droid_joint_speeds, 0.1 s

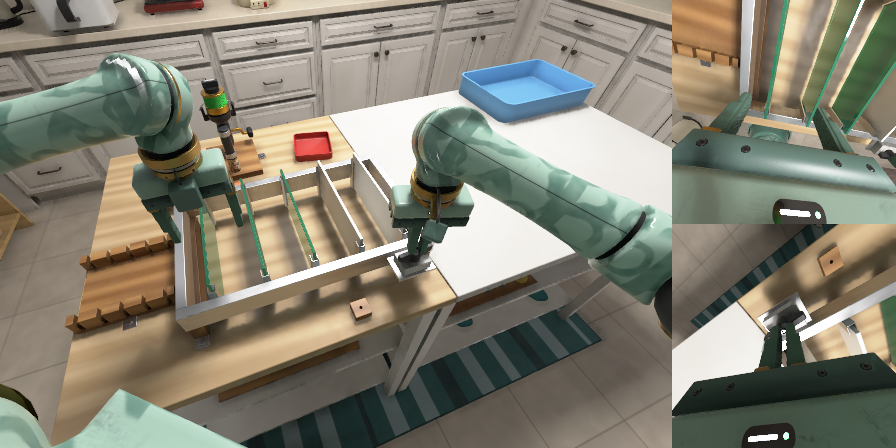R joints 79 8 -76 80 113 -123 -88, 484 -15 124, 0 0 -100, -34 94 0, 8. L joints 71 73 -62 126 128 -120 132, 368 309 182, 0 1 -100, 64 -77 -1, 86. Torso joints 327. Base. Camera 132 5 543, 63 23 -74, 33 -94 -1

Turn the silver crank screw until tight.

[0.23, 0.03, -0.32, -0.01, 0.08, 0.35, 1.97, 1.00, -0.01, 0.01, 0.00, 0.00, 0.00, 0.01, -0.01, 0.22, 0.000, 0.000, 0.000, 0.00]
